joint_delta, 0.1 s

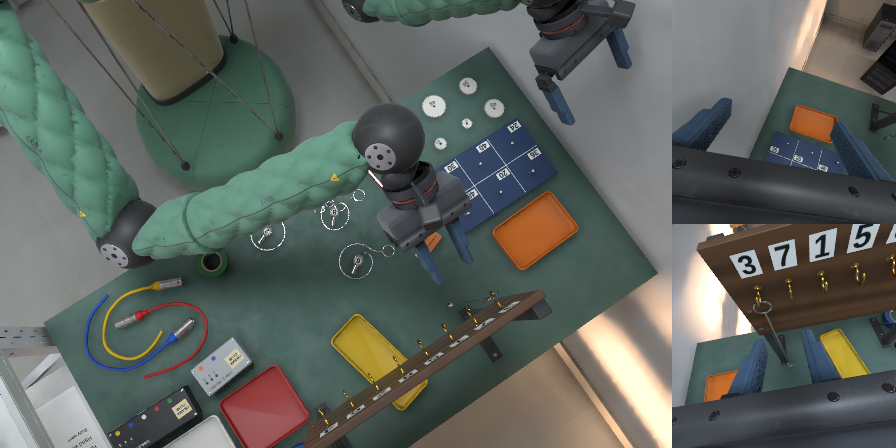R joints 46 10 -45 108 -2 -97 -132, 850 45 345, 81 -6 -58, -7 -100 0, 39. L joints 24 10 8 123 3 -99 -3, 782 388 332, 74 15 -66, 11 -99 -11, 110. Torso joints 840. Camera 818 -138 1142, -14 12 -98, 62 78 1

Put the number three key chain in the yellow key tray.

R514481490464483509514500 L500500499501500499500500
